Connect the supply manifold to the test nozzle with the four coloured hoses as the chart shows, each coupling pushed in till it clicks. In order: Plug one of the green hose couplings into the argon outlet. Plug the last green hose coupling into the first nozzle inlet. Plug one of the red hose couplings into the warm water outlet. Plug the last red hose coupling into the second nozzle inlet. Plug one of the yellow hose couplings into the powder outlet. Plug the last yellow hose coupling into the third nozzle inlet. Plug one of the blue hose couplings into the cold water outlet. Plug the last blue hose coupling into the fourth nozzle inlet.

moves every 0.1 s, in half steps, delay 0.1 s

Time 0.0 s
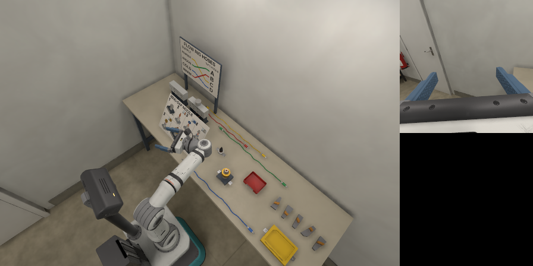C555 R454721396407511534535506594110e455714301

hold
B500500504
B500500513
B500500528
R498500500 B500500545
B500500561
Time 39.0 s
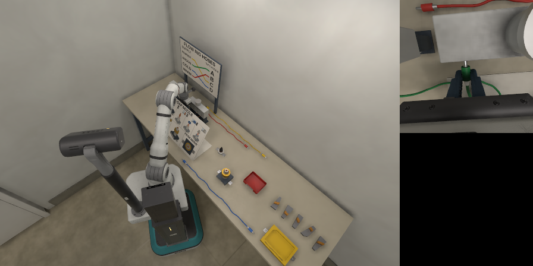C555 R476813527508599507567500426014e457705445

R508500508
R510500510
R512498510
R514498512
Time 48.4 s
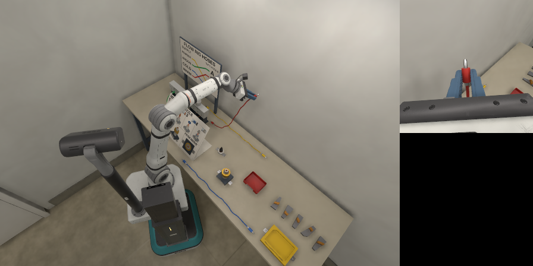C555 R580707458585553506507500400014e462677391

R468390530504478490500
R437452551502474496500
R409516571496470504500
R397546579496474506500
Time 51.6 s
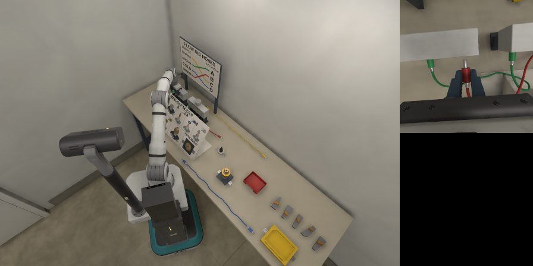C555 R458797549513599511567499426014e447713453

hold
hold
hold
hold
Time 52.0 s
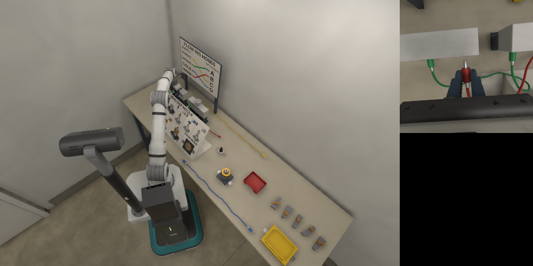C555 R458797549513599511567500426014e447713453

hold
R500502500
R500516498
R498530498
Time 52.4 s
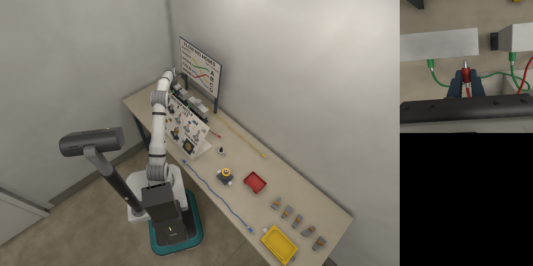C555 R458797549513599511567500426014e447713453

R498540498502498498500
R498542498
R498540498504500496500
R500536500506500494500
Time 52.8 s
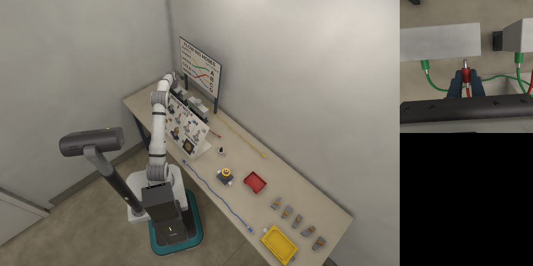C555 R458805549514598512568500426014e447714455

R502530500506500494500
R502524500504500496500
R502514502502500498500
R502506504
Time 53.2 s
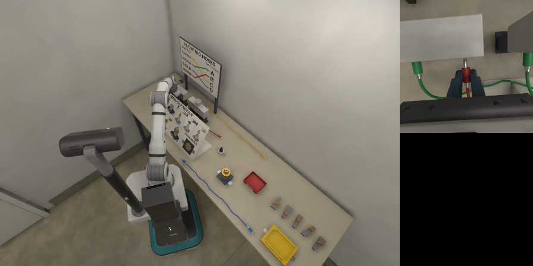C555 R458812549518597516568500426014e446715455

R506500504
R510498506
R510498508
R512500510
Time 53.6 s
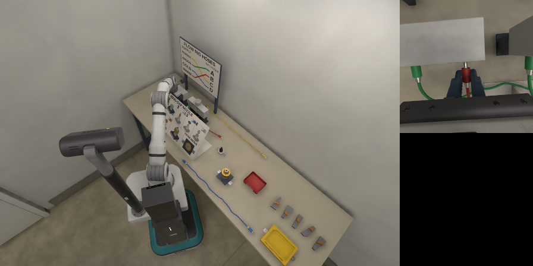C555 R459813550518597516567500426014e446716456

R516500512
R518500514
R516500512
R518500514
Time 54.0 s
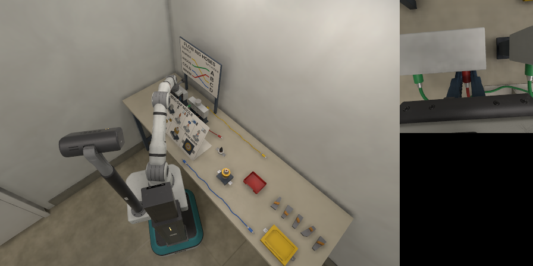C555 R461813552517597515568500426014e447719458

R518500514
R514500510
hold
hold
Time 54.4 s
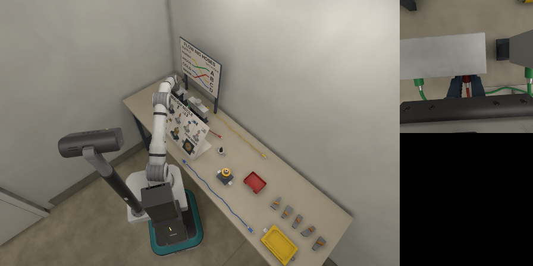C555 R462813553517597515567500426014e448720458

R508500506
R504500502
R500500498
R498500496
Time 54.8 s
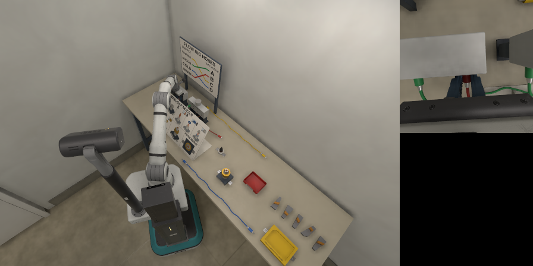C555 R462813553517597515567500426014e448719458

hold
hold
R498500496500500500521
hold
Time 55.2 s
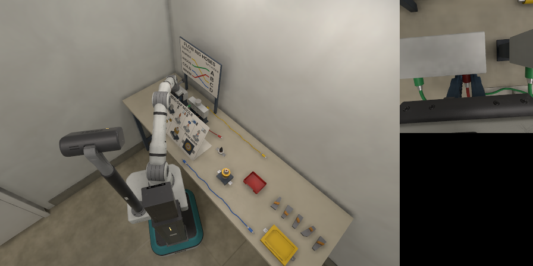C555 R462813553518597516567500426014e447718458

hold
hold
hold
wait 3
R498478498498500502500
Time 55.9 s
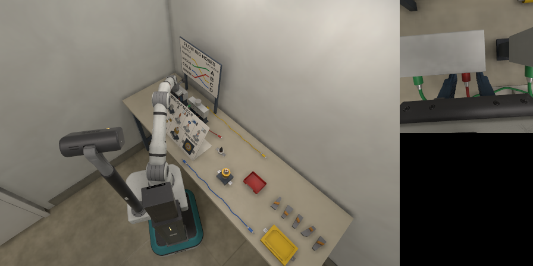C555 R462813552518597516567500426035e447718457

R500456498496500506500
R504442492494500508500
R510444484494500506500
R526452468496500504500
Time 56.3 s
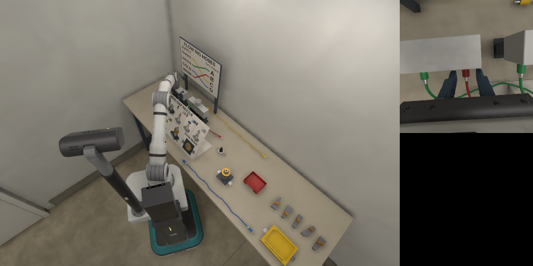C555 R462805551515598514567500426035e448716456

R545460448
R565468429
R575474415
R581476409
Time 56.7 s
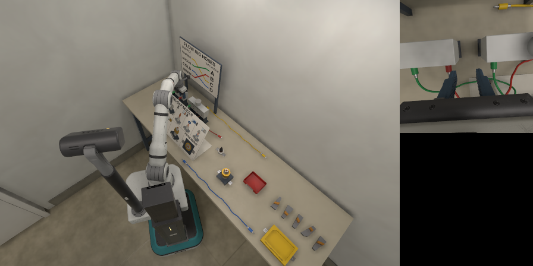C555 R471796541513598512567500426035e453706447

R581474409
R581474409
R581476409
R583476409
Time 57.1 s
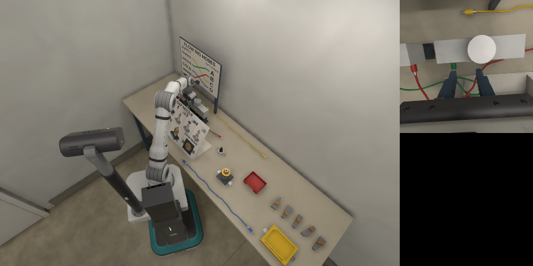C555 R489791521513598512567501426035e459693432

R583478411498502500500
R587492415498508500500
R589508423498518500500
R587526437498540500500
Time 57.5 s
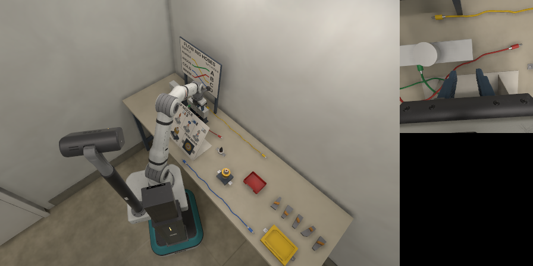C555 R507787501513598512566501424035e464687419

R580540451500560500500
R574552463500570502500
R566560467500572502500
R558566469500572500500
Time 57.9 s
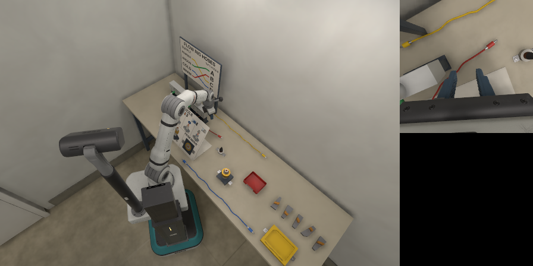C555 R525795489515599506531501405035e473689418

R550570467500572498500
R544576464498570498500
R540582466498568500500
R534578468498560500500
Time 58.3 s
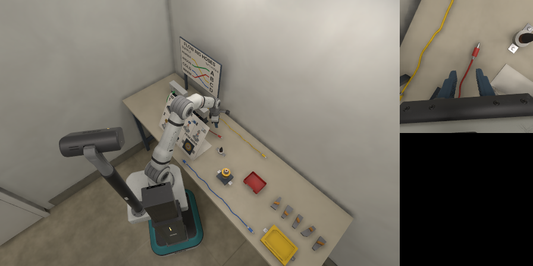C555 R536811481516599497477501403035e482696424

R526566472498550498500
R520550478498534498500
R514536486498522498500
R508518494500512498500
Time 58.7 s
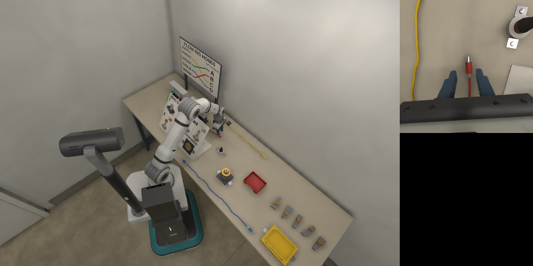C555 R542825475514599490443500418035e490704429

R502504498
hold
hold
R494512498500494502500
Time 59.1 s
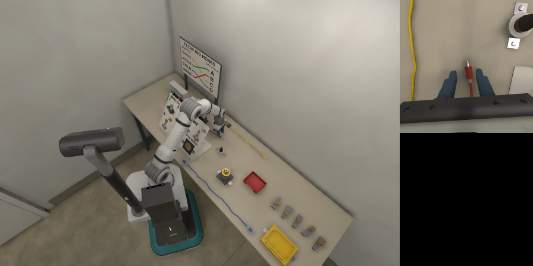C555 R543828475514598489438500421035e491705430

R488524498500490502500
R490528498500492500500
R494526498
R498524498500498500500
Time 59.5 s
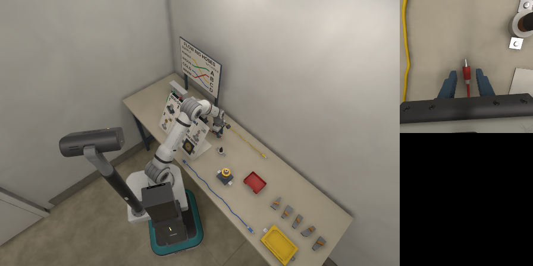C555 R542832474514599490442500418035e492706431

R500520500
R500510500
hold
hold
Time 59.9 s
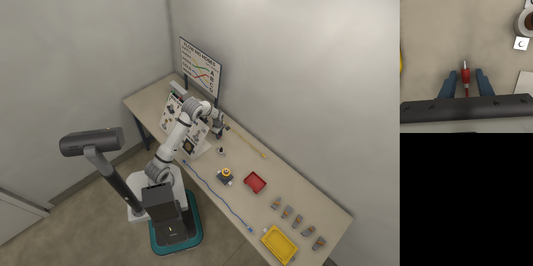C555 R541836474514599490443500418035e493708432

R500502500500500500465
hold
hold
hold
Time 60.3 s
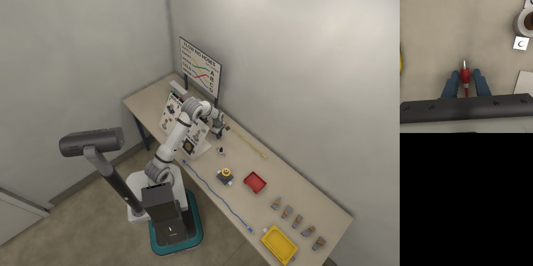C555 R541836474514599490443500418023e493709432

hold
hold
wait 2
R496480504500496500500
R492456510500490500500
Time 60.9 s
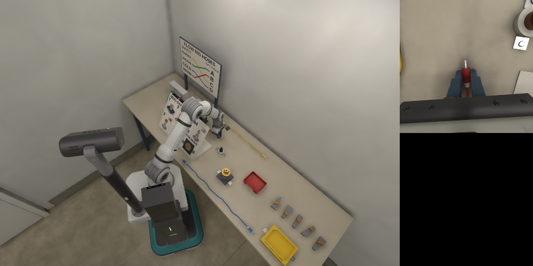C555 R541836474514599490443500418014e493709432

R486430516502470502500
R478418520502448504500
R470416524502436506500
R460424524500432508500
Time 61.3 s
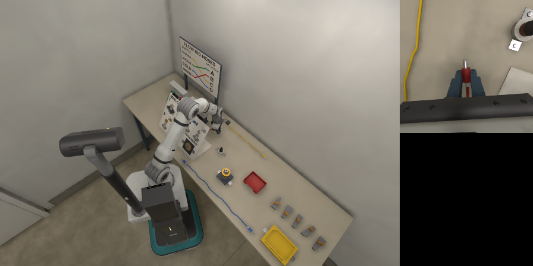C555 R538822477514599494463500407014e487701428

R452434526500430508500
R444442525500430508500
R434450525500432506500
R426456527498432506500
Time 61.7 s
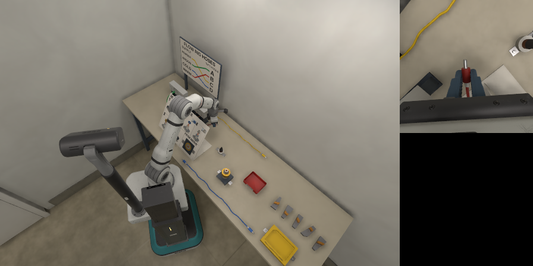C555 R528807483510599501515500401014e478693422

R418460533498430508500
R414464543498434508500
R411474559498458504500
R411484573498484502500
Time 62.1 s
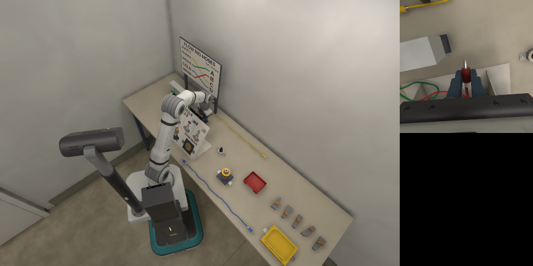C555 R510798491504600503562500421014e470689420

R415492579
R425498579
R441500571504500498500
R457502564506500496500
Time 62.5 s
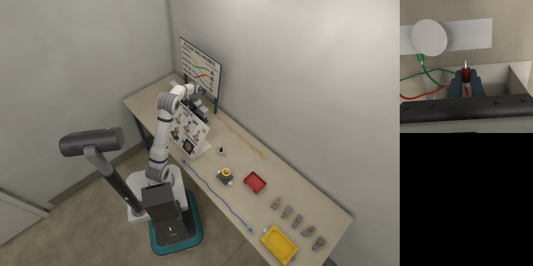C555 R492796507504600502567499426014e463692429

R472500550506500496500
R484502536504500496500
R492500518
R498500506
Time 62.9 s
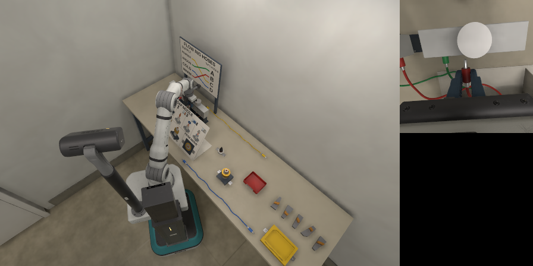C555 R485797519507600506567500426014e460696435

R500500500502500500500
hold
hold
R500514498
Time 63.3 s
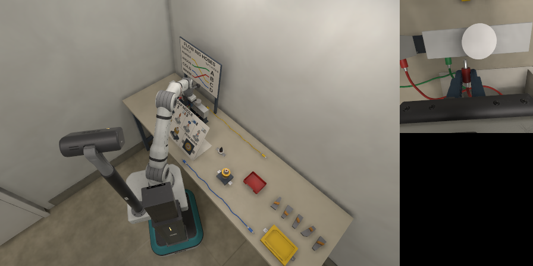C555 R485797520507600507568500426014e460696435

R498532496500502498500
R498542496
R498540498502500498500
R498538498504498496500
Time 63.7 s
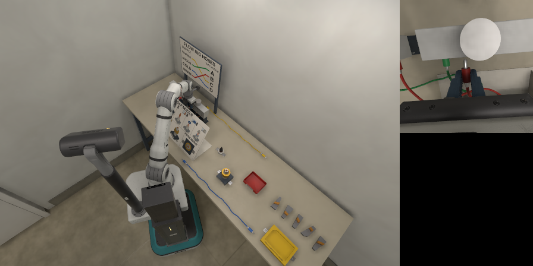C555 R485802519508599507567500426014e460697437

R500536500506500494500
R500534500506500494500
R502528500504500496500
R502514502502500498500
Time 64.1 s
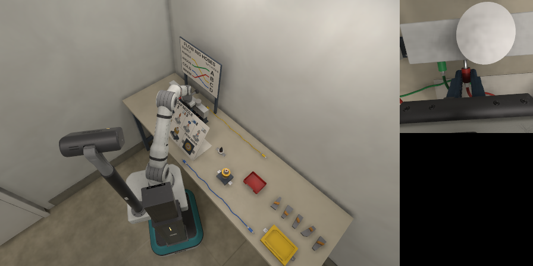C555 R485811519512599510567500426014e460699439

R504504504
R506500506
R510500506
R510500508
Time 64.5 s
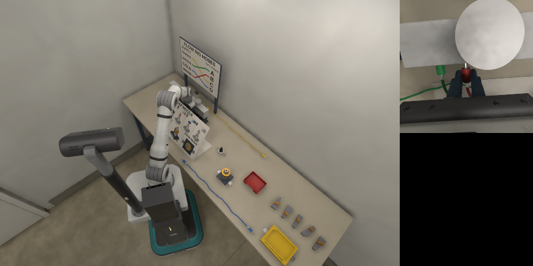C555 R485813520512599511567500426014e460700440

R512498510
R516498510
R518498512
R516498512
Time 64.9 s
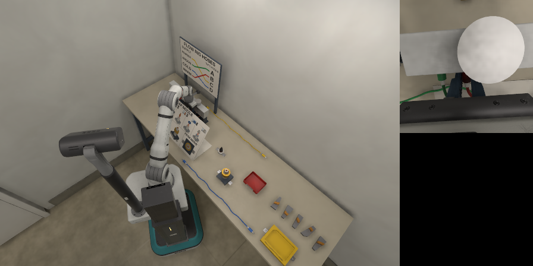C555 R487813522512599511568500426014e461702441

R520498516
hold
hold
R508498506
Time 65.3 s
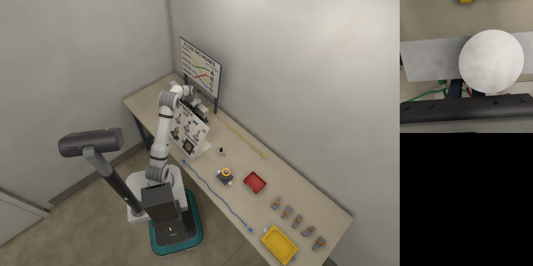C555 R488813523511599510567500426014e462703442

R504498502
R502498498
R498498496
hold
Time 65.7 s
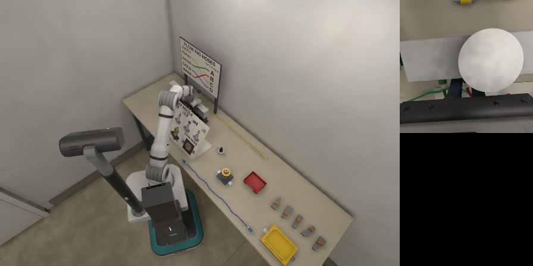C555 R488813523512599511567500426014e462702442

hold
R498498496500500500521
hold
hold
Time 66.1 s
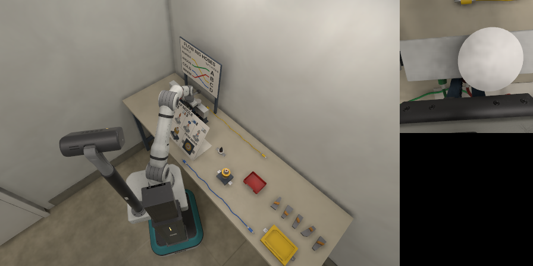C555 R488813523512599512568500426015e461702442

hold
hold
hold
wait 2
R498478500498500502500
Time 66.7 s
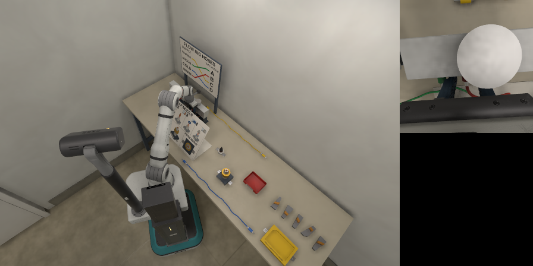C555 R488813522512599511567500426035e461702441

R500454498496500504500
R504442490494500506500
R512444480494500508500
R530458462496500506500
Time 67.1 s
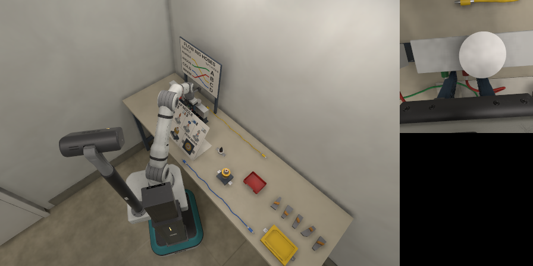C555 R488805521510599509567500426035e461699439

R551472441
R569484421
R581490411500502500500
R591496413500506498500
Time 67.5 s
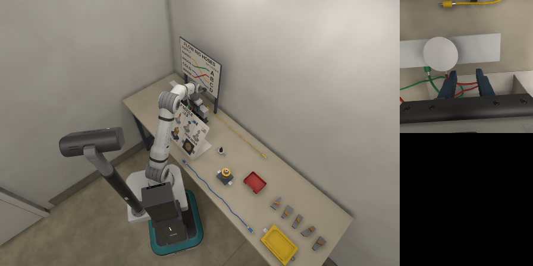C555 R499798509507599507567500426035e465693429

R599502417500512498500
R605508427500522498500
R611514435500532496500
R613518441502540494500
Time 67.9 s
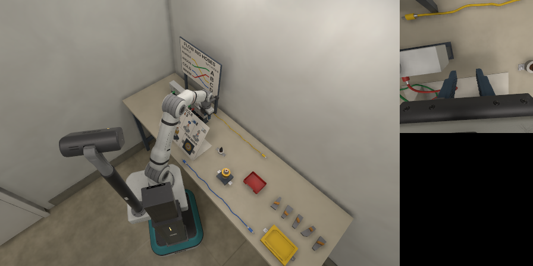C555 R520798491508599507560501420035e473690420

R615518441502544494500
R615518441502548492500
R617518443502548492500
R615520441500550492500
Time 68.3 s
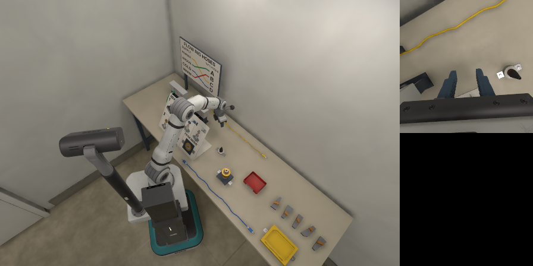C555 R544802477514599505531500405035e483692417

R615520441500552492500
R615518441500552492500
R615518441498552492500
R615518441498550492500
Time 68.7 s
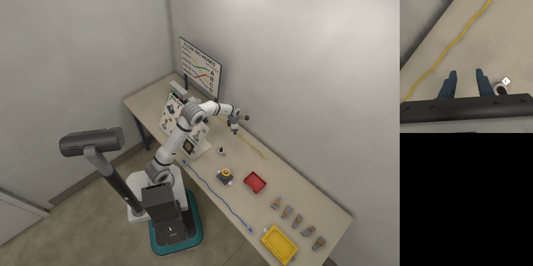C555 R569806464520598499493500400035e496699416

R615520441498550492500
R613522439496550492500
R611526441496548492500
R603538443496544494500
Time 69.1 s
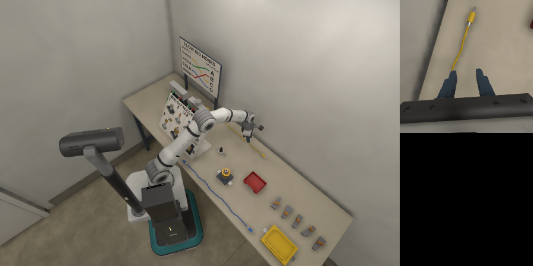C555 R594811450522597489457500410035e510710414

R593550447496538494500
R574556457496532494500
R554554467498526496500
R538542476498518496500
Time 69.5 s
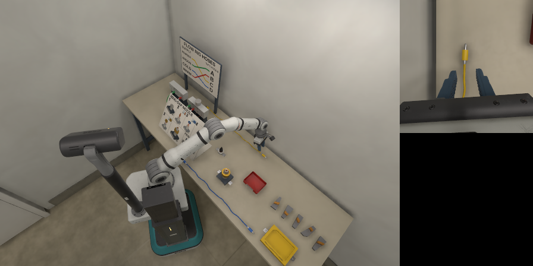C555 R614821439521596480432499426035e524728413

R526530484498510498500
R514514492500504498500
R504504498
hold
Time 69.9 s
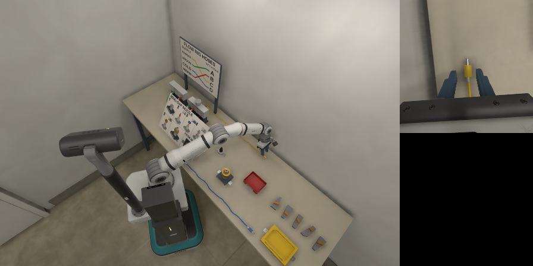C555 R620828435520595477426500433035e529737413

hold
hold
R500500500
R498508498
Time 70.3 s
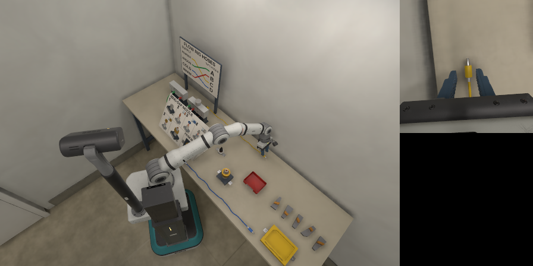C555 R620827435521595477426500433035e529737413

R498520496500502500500
R498526494
R498526494
R498526496
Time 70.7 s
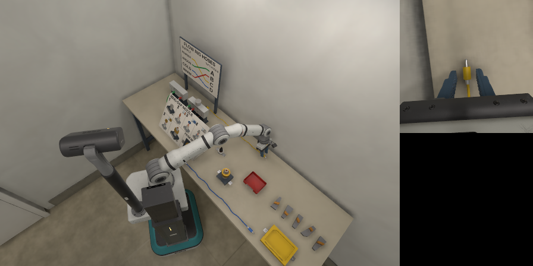C555 R620832434521595477425500434035e529738413

R500524500
R500516500
hold
hold
